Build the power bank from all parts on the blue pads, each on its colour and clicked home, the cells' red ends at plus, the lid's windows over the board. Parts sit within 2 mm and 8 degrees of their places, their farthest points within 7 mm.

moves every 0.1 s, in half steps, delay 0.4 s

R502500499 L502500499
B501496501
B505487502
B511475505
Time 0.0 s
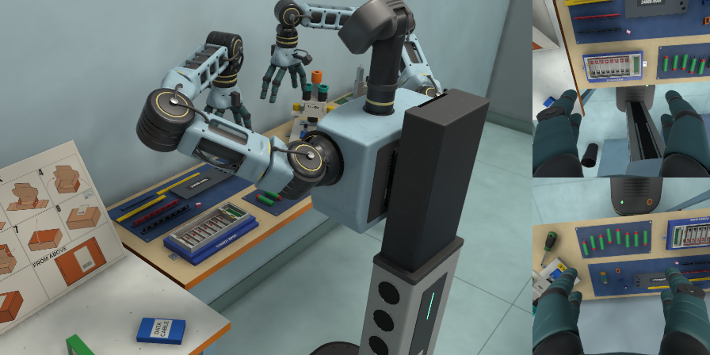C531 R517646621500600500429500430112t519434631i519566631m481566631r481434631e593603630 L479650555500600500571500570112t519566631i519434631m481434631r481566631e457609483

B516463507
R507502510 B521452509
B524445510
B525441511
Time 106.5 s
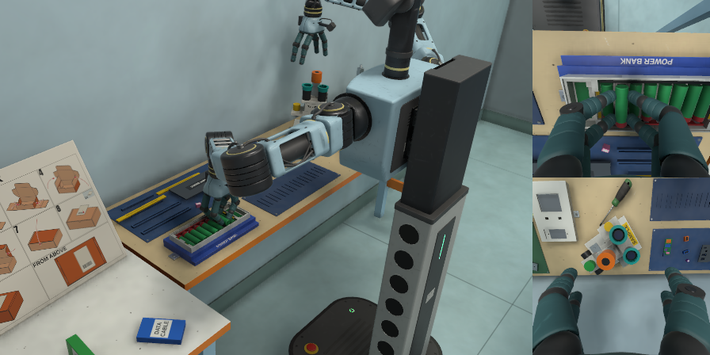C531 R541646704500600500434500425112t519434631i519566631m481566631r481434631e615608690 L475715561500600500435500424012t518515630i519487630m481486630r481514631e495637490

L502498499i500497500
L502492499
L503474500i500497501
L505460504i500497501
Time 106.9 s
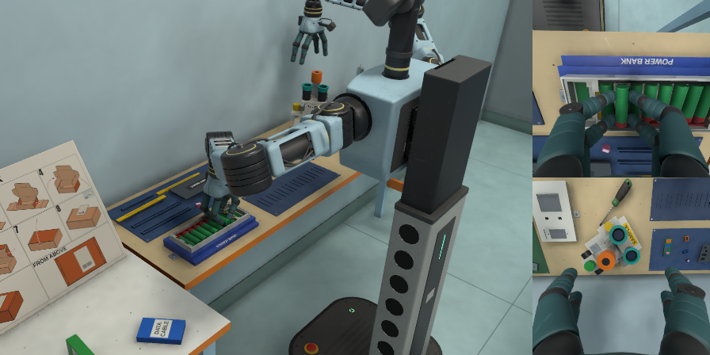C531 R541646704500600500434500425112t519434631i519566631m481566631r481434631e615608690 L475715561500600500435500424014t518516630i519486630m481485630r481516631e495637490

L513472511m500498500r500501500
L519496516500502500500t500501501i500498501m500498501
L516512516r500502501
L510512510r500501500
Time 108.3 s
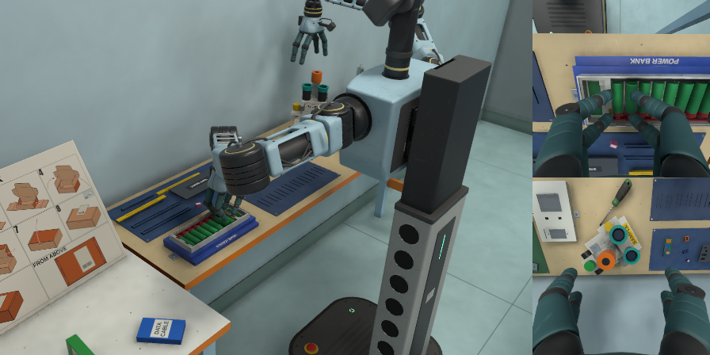C531 R541646704500600500434500425112t519434631i519566631m481566631r481434631e615608690 L478712563500600500434500425021t518519631i519481631m481481631r481519631e494637491

Lt500495500i500505500m500505500r500496500
Lt500495500i500505500m500505500r500496500
Lt500495500i500505500m500505500r500496500
Lt500495500i500505500m500505500r500496500
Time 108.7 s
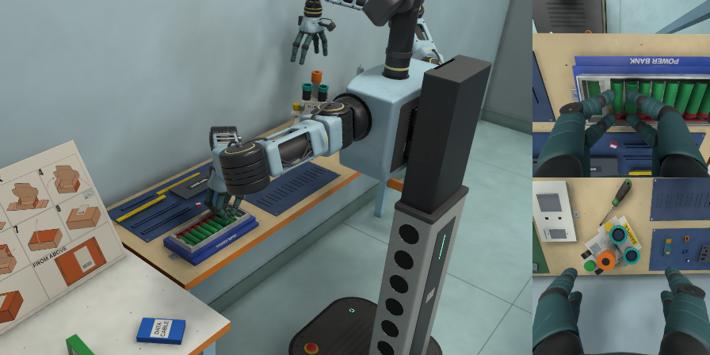C531 R541646704500600500434500425112t519434631i519566631m481566631r481434631e615608690 L478713563500600500434500425008t518512631i519487631m481487631r481514631e494637491

Li500505500m500505500r500496500
Lm500504500r500496500
Lr500496500
L502500499t500496499i500505498m500503499r500498499
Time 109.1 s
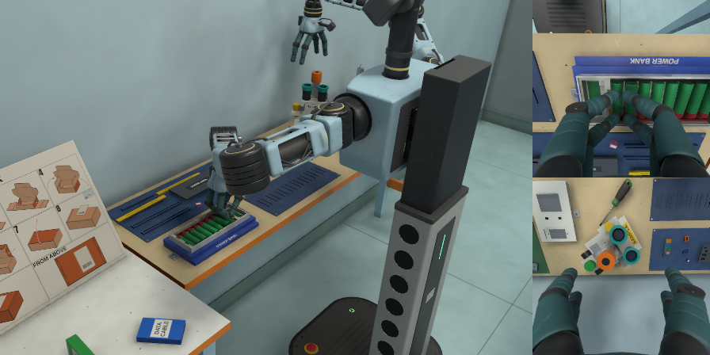C531 R541646704500600500434500425112t519434631i519566631m481566631r481434631e615608690 L478713563500600500434500425000t518507631i519492631m481492631r481510631e494637491

L502506499t500494498i500508497m500506498r500495498
L502514499t500495498i500507497r500496498
L502524499m500505498
L500534500m500504498
L500534500
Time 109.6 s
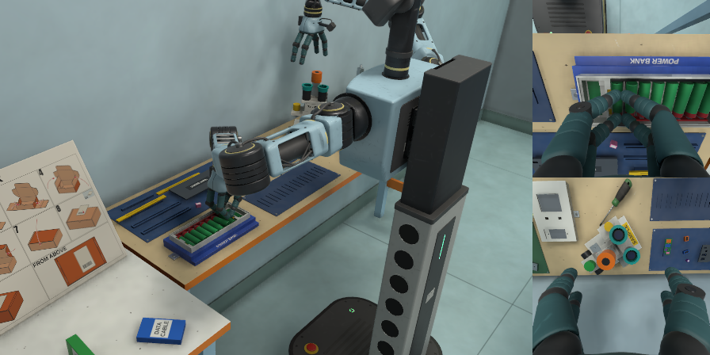C531 R541646704500600500434500425112t519434631i519566631m481566631r481434631e615608690 L478713563500600500434500425000t518505632i519493632m481495631r481508631e494638491

L499532498m500504498r500495498
L497520495t500495498i500504499
L495500493t500495498i500503500
L495486493t500493497i500506499m500504499r500490496
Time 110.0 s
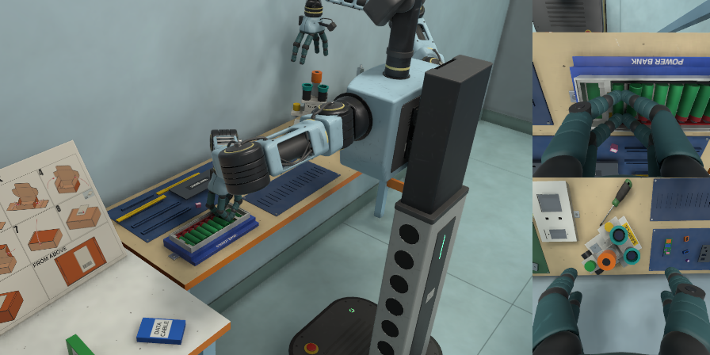C531 R542646704500600500434500425112t519434631i519566631m481566631r481434631e615608690 L478715564500600500434500425000t518507632i519496630m481497630r481509631e493638492

L494480492t500488494i500514494m500512494r500484492
L494480487t500486492i500520489m500517490r500480489
L490486483
L490500483i500520489m500517491
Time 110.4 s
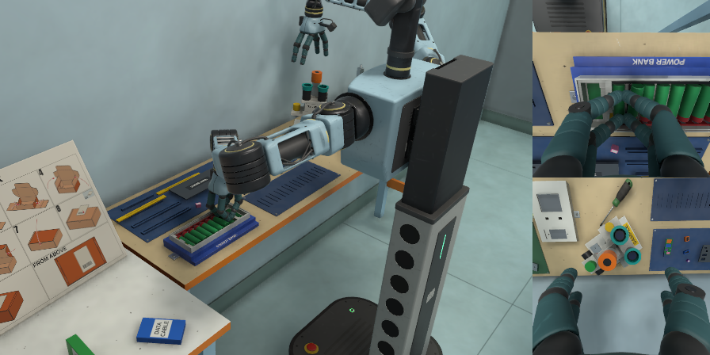C531 R541646704500600500434500425112t519434631i519566631m481566631r481434631e615608690 L477714563501600500434500425000t518506632i519494631m481496630r481508631e493638492

L492514489t500486493
L497526495
L500534497i500521489
L502540499t500489495i500521489m500516491r500481490
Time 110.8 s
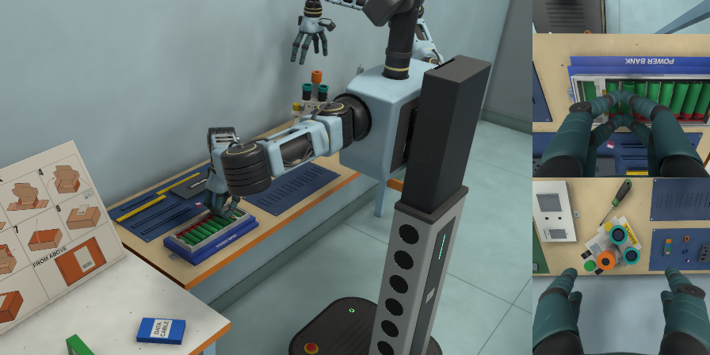C531 R541646704500600500434500425112t519434631i519566631m481566631r481434631e615608690 L476713561500600500434500425000t518505631i519495631m481497630r481508631e495637490

Lt500491496i500521489m500515491r500482490
L499514498t500494497i500517491m500511493r500486492
L499498498t500491496i500521488m500515491r500482490
L497486495
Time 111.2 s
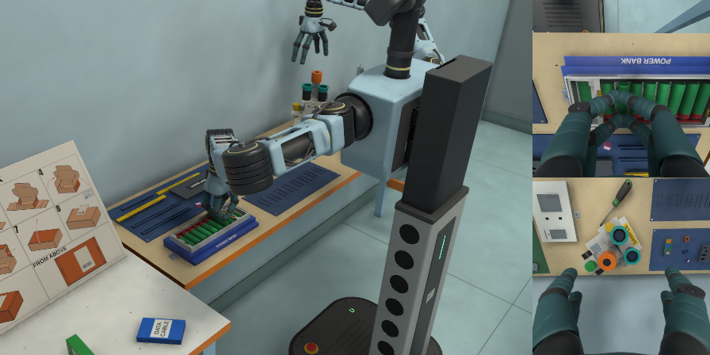C531 R542646704500600500434500425112t519434631i519566631m481566631r481434631e615608690 L476715561500600499434500425000t519503629i519493632m481497630r481508631e494637490

L494478492t500490496r500481490
L491476484
L485484476t500488494i500521489m500516491
L483500476
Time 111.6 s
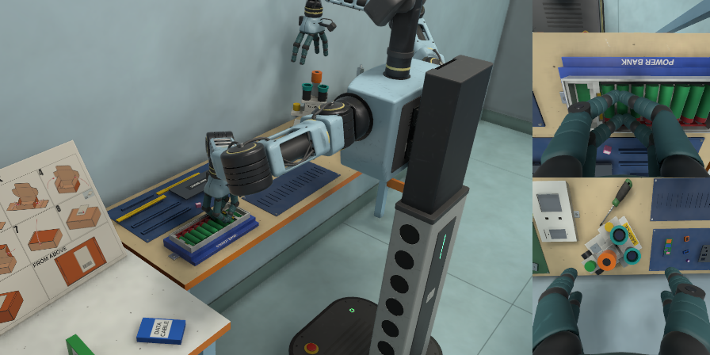C531 R541646705500600500434500425112t519434631i519566631m481566631r481434631e615608690 L475715561501600499434500425000t519504630i519494631m481497629r481508631e494638490

L486514483t500487494
L494526492
L499534498
L503530500t500494497i500512494m500508496r500490495
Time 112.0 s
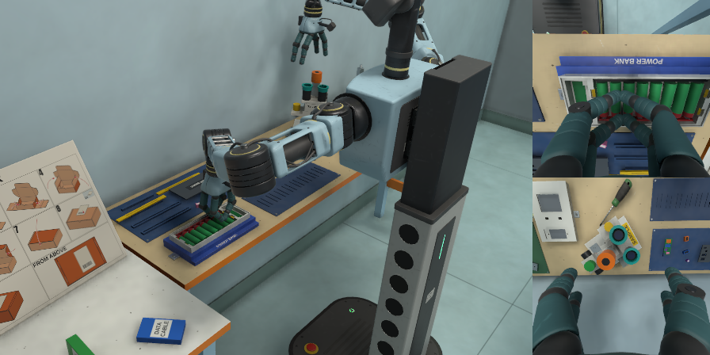C531 R541646704500600500434500425112t519434631i519566631m481566631r481434631e615608690 L472713557500600500434500425000t518504630i519494631m481497629r481508631e497636488

Lt500495498i500509496m500505498r500493497
L503514500i500510496r500492497
L502498499t500493499i500511496m500505499r500490497
Re500502500 L500486497r500490496e509506491
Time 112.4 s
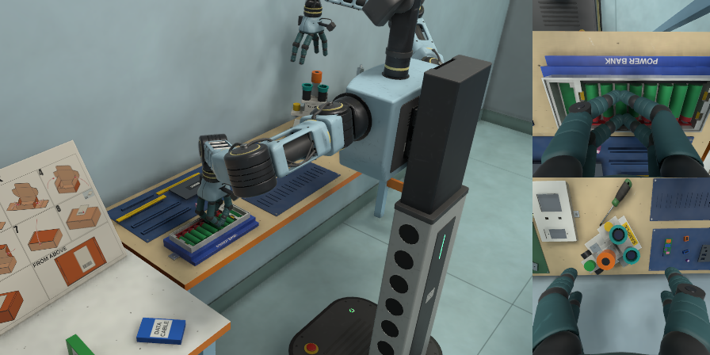C531 R542646704500600500434500425112t519434631i519566631m481566631r481434631e615608690 L472715557499600500434499425000t518505630i519494631m481498629r481509631e497637488

L498478494
L492476486t500494497m500507497
L485486476
L483500476t500493497i500513494m500508497r500490496
